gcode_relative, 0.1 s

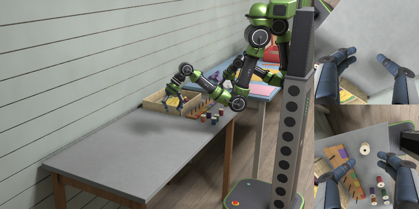R 371 -181 116, 0 0 -100, -99 12 0, 48, tips 0 -33 145, 12 32 146, -12 32 147. L 447 465 183, 0 1 -100, 67 74 0, 45, tips 0 32 145, 12 -31 147, -12 -30 147. Base. Camera -466 2096 897, 50 -80 -35, -85 -53 -1

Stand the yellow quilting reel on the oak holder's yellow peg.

T1 G91 G1 X0.7 Y-0.1 Z-3.1 A0.0 B0.0 C0.0 S48.3
T2 G91 G1 X0.0 Y0.0 Z0.0 A0.0 B0.0 C0.0 S45.4
